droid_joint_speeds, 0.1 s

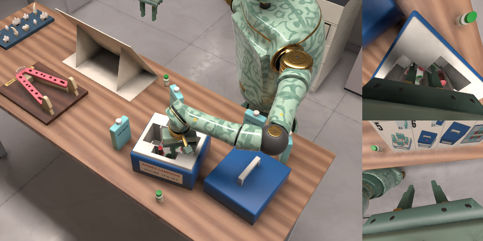R joints 131 68 -102 112 -120 120 -41, 468 -347 217, 5 -2 -100, 69 -73 5, 44. L joints 97 55 -85 99 122 -110 -23, 536 304 89, 1 -1 -100, 98 -21 1, 25. Torso joints 218. Base. Camera 782 1094 1215, -20 -63 -75, -95 30 0

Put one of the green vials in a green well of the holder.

[0.00, 0.00, 0.00, 0.00, 0.00, 0.00, 0.00, 0.60, 0.31, 0.01, -0.01, 0.00, 0.38, -0.32, 0.17, 0.77, 0.000, 0.000, 0.000, 0.00]
